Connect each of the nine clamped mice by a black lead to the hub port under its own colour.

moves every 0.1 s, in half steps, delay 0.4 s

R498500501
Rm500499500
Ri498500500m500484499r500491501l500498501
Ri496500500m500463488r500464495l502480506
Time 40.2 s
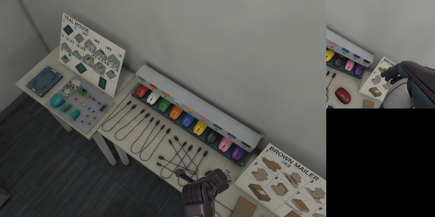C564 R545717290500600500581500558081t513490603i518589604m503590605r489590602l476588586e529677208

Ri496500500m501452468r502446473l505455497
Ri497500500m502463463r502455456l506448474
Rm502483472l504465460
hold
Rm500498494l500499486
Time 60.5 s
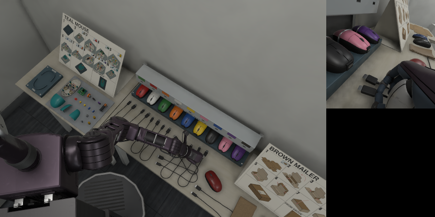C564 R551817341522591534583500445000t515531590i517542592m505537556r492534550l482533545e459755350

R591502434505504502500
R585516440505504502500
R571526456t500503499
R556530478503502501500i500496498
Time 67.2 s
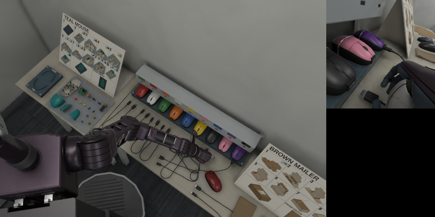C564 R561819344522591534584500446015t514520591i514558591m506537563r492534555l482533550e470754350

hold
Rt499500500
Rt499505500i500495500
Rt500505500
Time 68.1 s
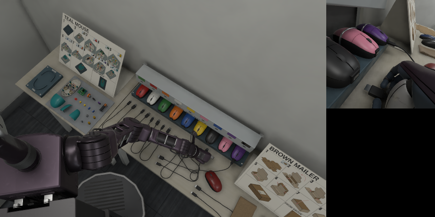C564 R562824344522591534584500446011t515523590i515555591m506537563r492534555l482533550e472754348

Rt500508496i501492495m500500498r500500499l500500499
Rt502518490i504484489m500500497r500500498l500500498
Rt503524486i505479484
Rt503522487m500500497r500500498l501500498
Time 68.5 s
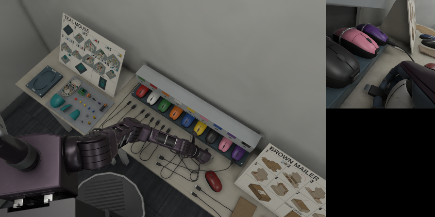C564 R562824344522591534584500446007t515525590i515551592m506537563r492534555l482533550e472754348

Rt503523486i505479485m500500497r500500498l501500498
Ri505479486r500500498
Rt503523485m500500497r500500498l500500498
Rr499500498l500500498
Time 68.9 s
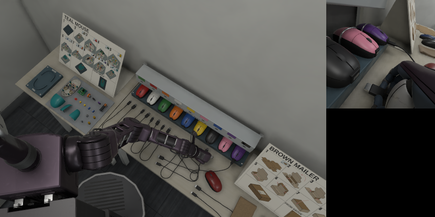C564 R562824344522591534584500446004t515527589i515550590m506537560r492534553l482533548e472754348

hold
Rm500500498r500500498l500500498
Rm500500498l502497503
hold
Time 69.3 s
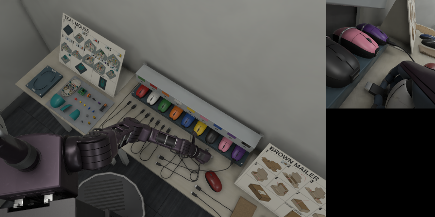C564 R562824344522591534584500446003t515527590i515549590m506537557r492534551l483533546e472754348

Rl502498504
Rl501499503
hold
hold
hold
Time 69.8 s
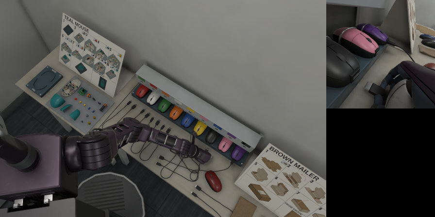C564 R562824344522591534584500446003t515528590i515550591m506537554r492534549l484531547e472754348

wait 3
R497490499
R496478495
R493460487500502500500
R493448481
R509434482
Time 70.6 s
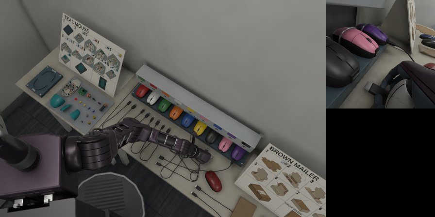C564 R562824344522591534584500446003t515528590i515550591m506537554r492534549l484530549e472754348

R530422489502502499500
R549408494e544464529
R554404496500504500500e552456533
R556402495
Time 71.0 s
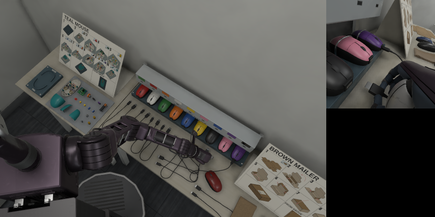C564 R561817342522592534584500445003t515528590i515550591m506537554r492534549l484530549e469754350

R552410499500504500500
R545434508500502500500
R538460516
R528486524
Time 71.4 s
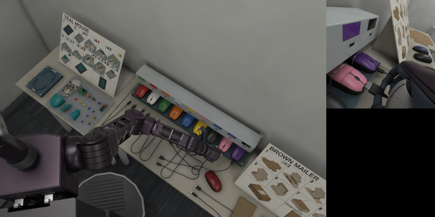C564 R570800341523591534583500444003t515528590i515550591m506537554r492534549l484530549e475748355

R521500524
R510504518
hold
hold
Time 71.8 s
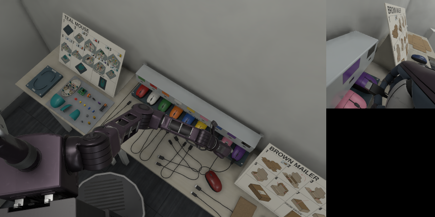C564 R578789343523591534582500443003t515528590i515550591m506537554r492534549l484530549e483741358

hold
hold
hold
hold
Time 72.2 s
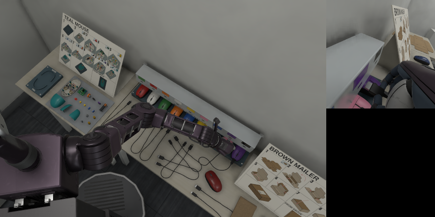C564 R581789345523591533582500443003t515528590i515550591m506537554r492534549l484530549e486740358

hold
hold
hold
hold
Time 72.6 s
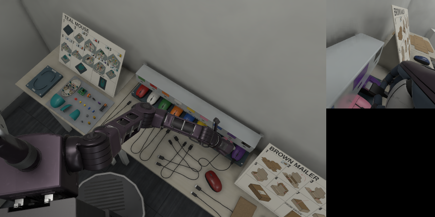C564 R581789345523591534582500443003t515528590i515550591m506537554r492534549l484530549e486740358

hold
hold
hold
hold
hold
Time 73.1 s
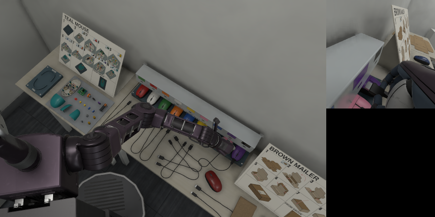C564 R581789345523591534582500443003t515528590i515550591m506537554r492534549l484530549e486740358

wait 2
R498500501499502503500
R500504506495504517500
R501506510490504531500
R503504509491504529500
R502500506
R501498504
R501496504
